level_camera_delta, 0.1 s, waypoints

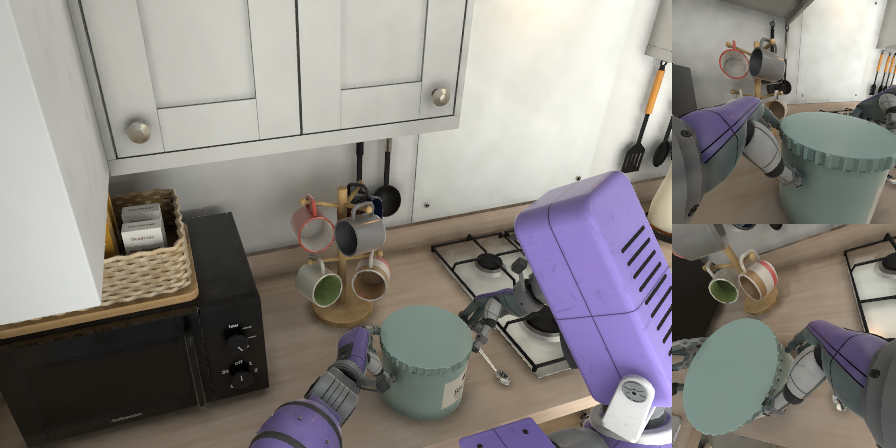R 254 760 792, -63 64 -45, -22 41 89, 60, tips 16 -5 124, 16 97 126, 6 43 74, -10 40 66. L 90 759 747, 59 67 45, 22 40 -89, 54, tips 15 -1 125, 13 -96 126, 6 -44 70, -10 -40 62. Camera 877, 0 53 85, 100 0 0

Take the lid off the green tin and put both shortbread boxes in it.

R506500500500511500496t506504500i499500500m500500500r500500500 L493499499496511506493t501497500i502507501m500500500r500499499
